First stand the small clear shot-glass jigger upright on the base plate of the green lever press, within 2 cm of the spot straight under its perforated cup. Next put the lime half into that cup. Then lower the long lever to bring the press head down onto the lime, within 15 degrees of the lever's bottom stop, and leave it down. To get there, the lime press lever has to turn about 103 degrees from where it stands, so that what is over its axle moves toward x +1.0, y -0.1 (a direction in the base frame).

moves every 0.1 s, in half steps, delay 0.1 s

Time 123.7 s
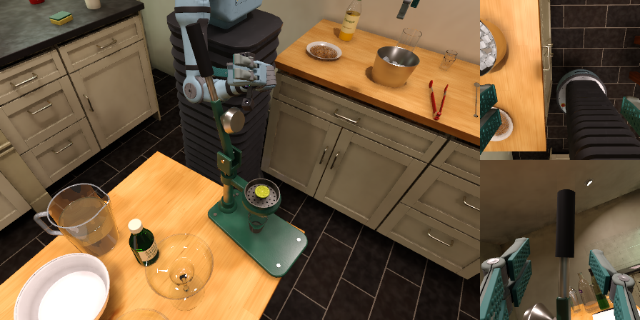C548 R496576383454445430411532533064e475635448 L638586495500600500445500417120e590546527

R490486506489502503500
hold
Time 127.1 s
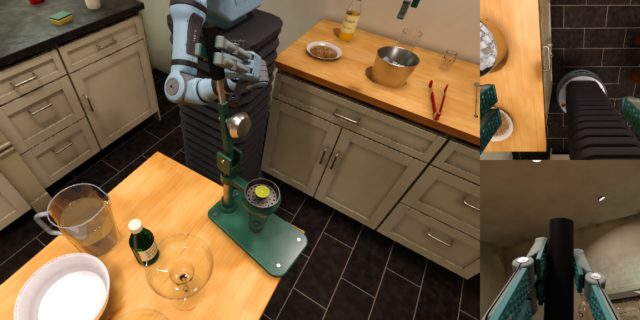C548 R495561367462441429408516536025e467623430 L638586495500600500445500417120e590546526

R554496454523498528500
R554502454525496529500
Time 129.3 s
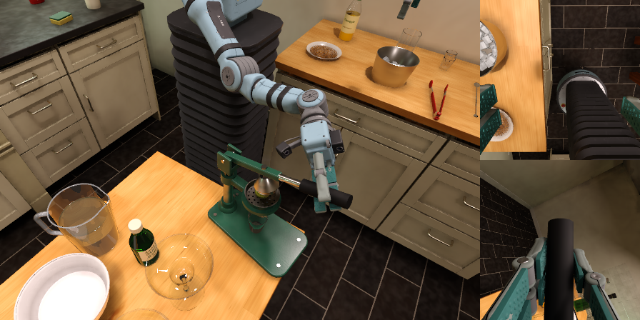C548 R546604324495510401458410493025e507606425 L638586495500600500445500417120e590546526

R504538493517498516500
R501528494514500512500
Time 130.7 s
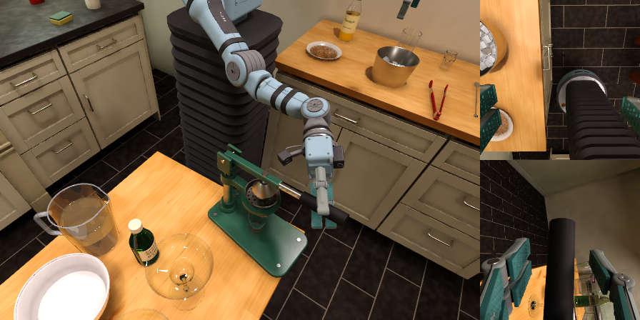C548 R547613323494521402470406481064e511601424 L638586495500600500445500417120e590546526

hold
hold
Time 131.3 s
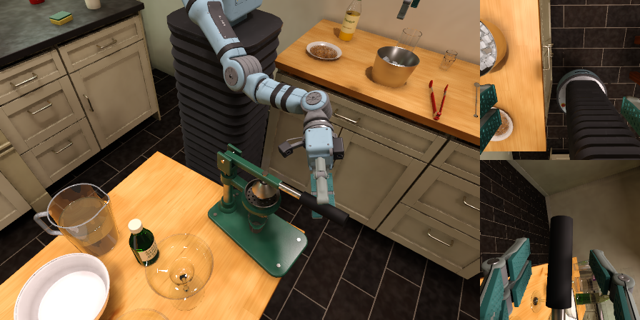C548 R548611329494522403469407481064e509606427 L638586495500600500445500417120e590546527

R503486563498502499500
R501490548
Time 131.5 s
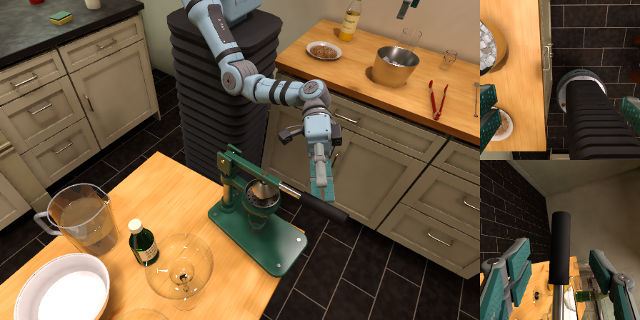C548 R548610337495522402469407481064e508612431 L638586495500600500445500417120e590546527

R500496525
hold
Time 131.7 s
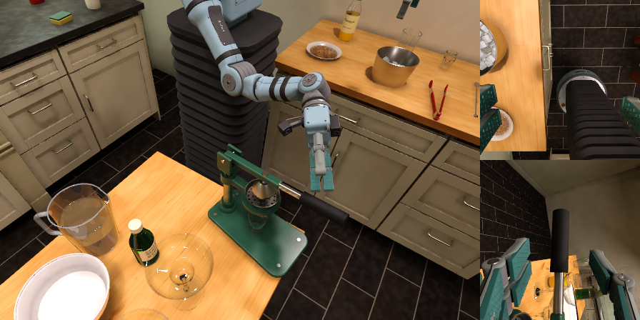C548 R548609342494521402468407482064e507615434 L638586495500600500445500417120e590546527

hold
hold
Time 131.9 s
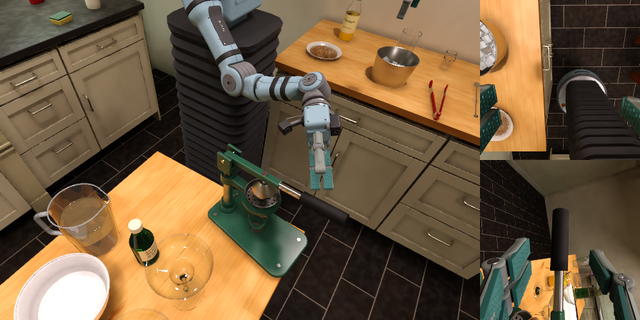C548 R548609342494521402468407482064e507616434 L638586495500600500445500417120e590546527

hold
hold
hold
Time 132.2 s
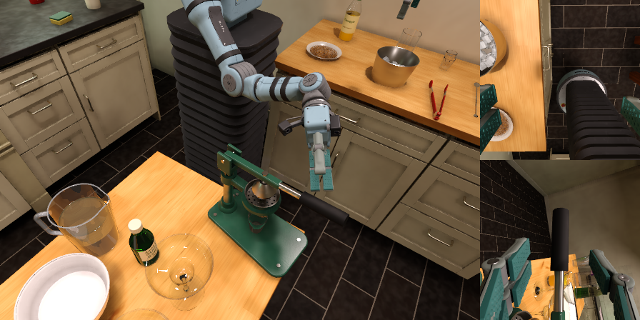C548 R548609342494521402468407482064e508615434 L638586495500600500445500417120e590546526

hold
R499500502
hold
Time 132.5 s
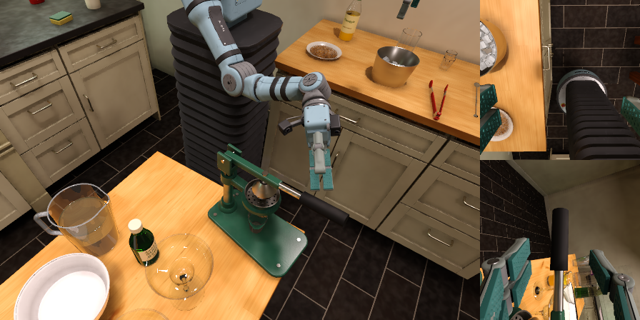C548 R548609342494521402468407482064e508615434 L638586495500600500445500417120e590546526

hold
hold
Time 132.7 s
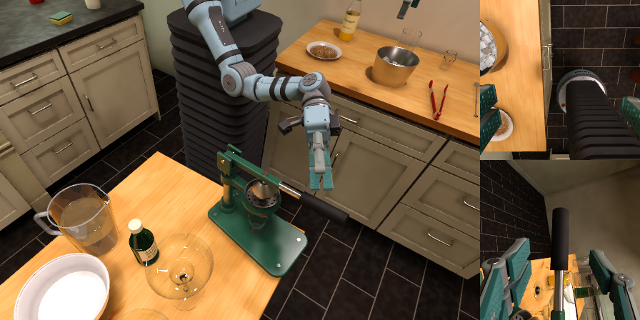C548 R548609342494521402468407482064e507616434 L638586495500600500445500417120e590546527

hold
hold
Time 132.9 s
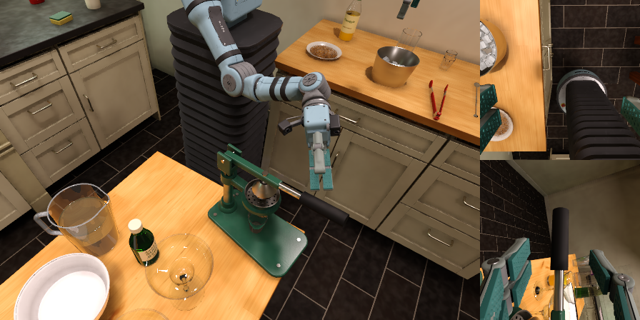C548 R548609342494521402468407482064e507616434 L638586495500600500445500417120e590546527

hold
hold
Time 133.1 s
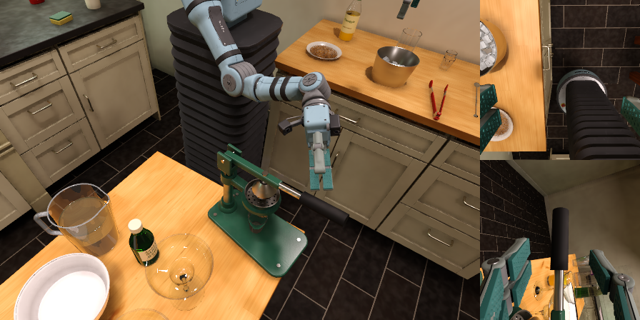C548 R548609342494521402468407482064e507616434 L638586495500600500445500417120e590546527

done
